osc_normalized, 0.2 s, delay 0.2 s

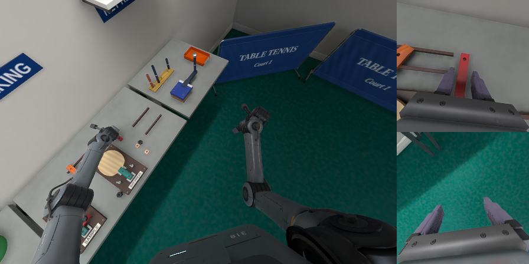R 472 -355 95, 17 9 -98, 37 -93 -2, 94. L 663 476 38, 46 42 -78, 68 -74 0, 40. Base. Camera 214 -14 864, 35 -9 -93, -24 -97 0

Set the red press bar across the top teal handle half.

[0.000, 0.000, 0.000, 0.000, 0.000, 0.000, -1.00, -0.006, -0.001, -0.034, 0.000, 0.000, 0.000, 0.15, 0.000, 0.000, 0.000]
